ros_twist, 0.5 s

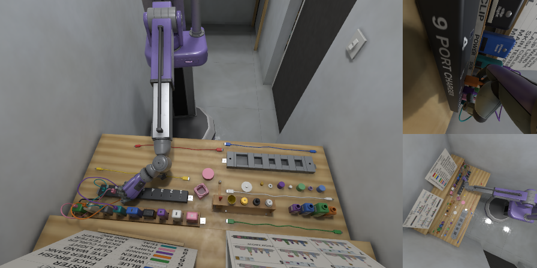R 780 -236 43, -21 -86 -46, 96 -27 7, 0, tips 15 35 104, 19 60 104, 7 32 72, -8 29 66, -17 31 58. Base. Camera 1076 106 891, -55 3 -83, 9 100 -2

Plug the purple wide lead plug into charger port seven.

twist: {linear: {x: -0.001, y: 0.000, z: 0.000}, angular: {x: 0.00, y: 0.00, z: 0.00}}
gripper: {position: 0.014}
thumb: {thumb_x: -0.003, thumb_y: -0.038, thumb_z: 0.013}
index: {index_x: -0.008, index_y: 0.043, index_z: 0.017}
middle: {middle_x: -0.002, middle_y: 0.004, middle_z: 0.019}
ring: {ring_x: 0.000, ring_y: 0.005, ring_z: 0.016}
little: {little_x: -0.003, little_y: 0.002, little_z: 0.015}
cmd_vel: {linear: {x: 0.000, y: 0.000}, angular: {z: 0.000}}
